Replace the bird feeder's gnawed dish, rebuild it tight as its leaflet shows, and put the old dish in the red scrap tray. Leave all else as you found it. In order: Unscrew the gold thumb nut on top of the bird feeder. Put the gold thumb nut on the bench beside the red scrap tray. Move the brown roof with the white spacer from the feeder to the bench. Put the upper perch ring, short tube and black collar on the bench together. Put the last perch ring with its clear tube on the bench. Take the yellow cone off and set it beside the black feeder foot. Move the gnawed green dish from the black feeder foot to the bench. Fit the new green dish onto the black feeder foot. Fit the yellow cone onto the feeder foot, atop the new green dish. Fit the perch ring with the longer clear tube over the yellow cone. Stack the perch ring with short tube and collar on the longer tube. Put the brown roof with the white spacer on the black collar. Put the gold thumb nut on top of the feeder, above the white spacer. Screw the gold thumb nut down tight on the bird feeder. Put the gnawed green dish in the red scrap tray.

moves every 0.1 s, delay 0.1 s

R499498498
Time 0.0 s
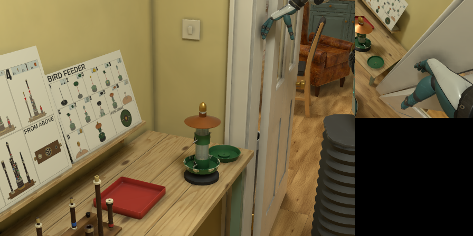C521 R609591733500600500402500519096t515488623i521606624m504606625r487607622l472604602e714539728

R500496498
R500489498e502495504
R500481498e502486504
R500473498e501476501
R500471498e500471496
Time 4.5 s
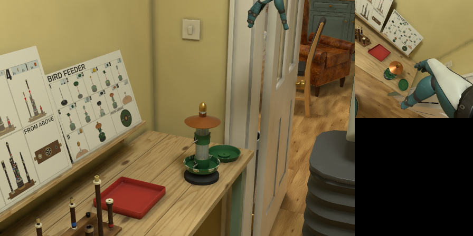C521 R575561625500600500408500539096t515488623i521606624m504606625r487607622l472604602e675505596

B509558486
B508554487
B507549489
B506544490
B506537491
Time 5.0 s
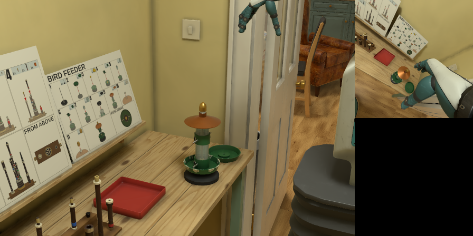C521 R565561604500600500410500543096t515488623i521606624m504606625r487607622l472604602e664506571

B505531492
B504525494
B502518496
B501511498
hold
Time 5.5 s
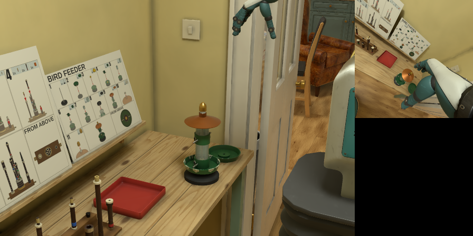C521 R560561595500600500411500545096t515488623i521606624m504606625r487607622l472604602e659506560

hold
hold
hold
hold
hold
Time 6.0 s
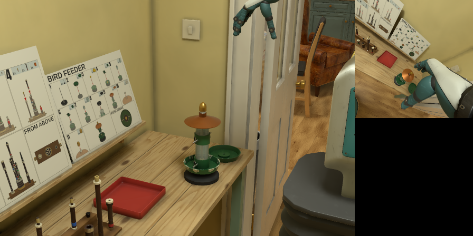C521 R560561596499600500411500545096t515488623i521606624m504606625r487607622l472604602e658505559

hold
Ri501500500r500492501l500499501
Ri502500500m501500500r500462496l502480507
Rm502500500r502438471l505448498
Ri502500500m502500500r502448450l507438471
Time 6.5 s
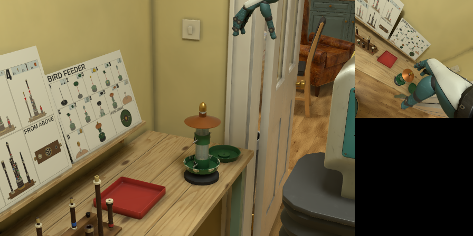C521 R560561596500600500411500545096t515488623i523605624m505606625r487564615l474578609e659505559

Rr503476452l505461452
Rl502488464
Rl500501484
Rr500500498
Rl500501497
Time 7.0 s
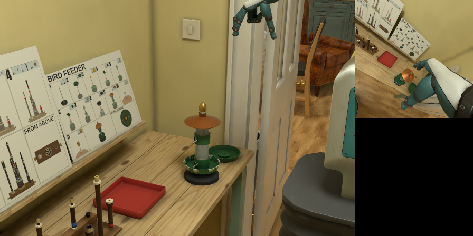C521 R560561596500600500411500545096t515488623i524605624m506606625r490540567l478539561e659505559

R498498500
R498497501500500501500
R498495503
R498494505501500502500
R498493507501499502500
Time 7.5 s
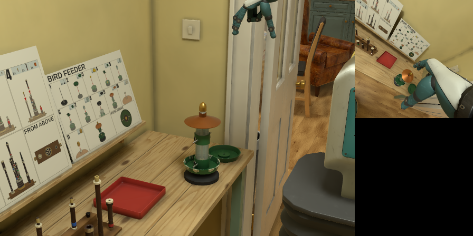C521 R560560597498600500411498545096t515488623i524605624m506606625r490540566l478539560e660507561

R497493509501499503500
R497491512501500503500
R498491514502500503500
R498490516502500504500
R498490518502501505500
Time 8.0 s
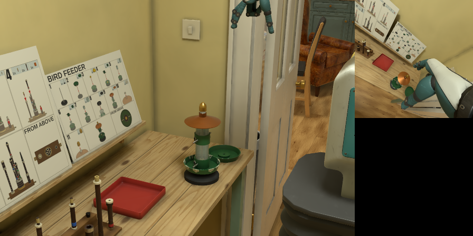C521 R560556604492600502411492544096t515488623i524605624m506606625r490540566l478539560e663513569

R499490521501501505500
R499491523501501505500
R500491526502502505500
R500492527502503505500
R500494529501504506500
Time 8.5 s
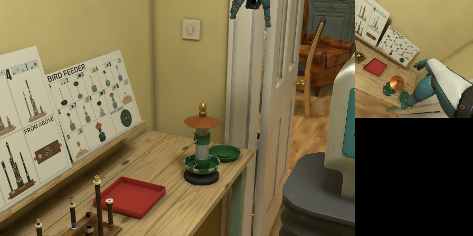C521 R560552617483598505413483547096t515488623i524605624m506606625r490540566l478539560e665525580

R501496532501505506500
R501499534501505506500
R501501535500506506500
R501504535499506506500
R501508537499507506500
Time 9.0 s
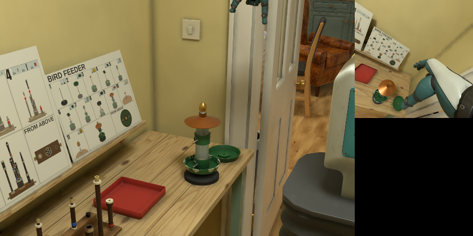C521 R561553635473596507421474555096t515488623i524605624m506606625r490540566l478539560e664544593

R501512537499508505500
R500517537498509505500
R499521535496509504500
R497526534495510504500e477548516
R496531532495511502500e474548513
